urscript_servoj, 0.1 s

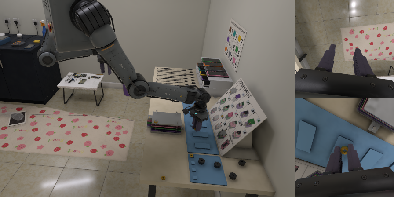R joints 24 4 10 55 5 -79 -19, 547 -347 51, 0 -1 -100, -6 100 -1, 18. L joints -32 7 -1 134 29 -102 16, 245 292 188, 1 -1 -100, -65 76 -2, 44. Torso joints 612. Base. Camera -183 -1075 828, 42 75 -52, 88 -47 3
servoj([0.4189, 0.0677, 0.1780, 0.9557, 0.0851, -1.3755, -0.3368]) # right
rq_move(207) # right
servoj([-0.5528, 0.1174, -0.0117, 2.3317, 0.5093, -1.7883, 0.2834]) # left
rq_move(136) # left
set_torso([0.612])
set_base([0.000, 0.000, 0.0000])

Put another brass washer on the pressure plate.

servoj([0.3673, 0.0491, 0.1421, 1.1516, 0.1319, -1.5260, -0.2929]) # right
rq_move(223) # right
servoj([-0.5531, 0.1174, -0.0105, 2.3320, 0.5095, -1.7883, 0.2823]) # left
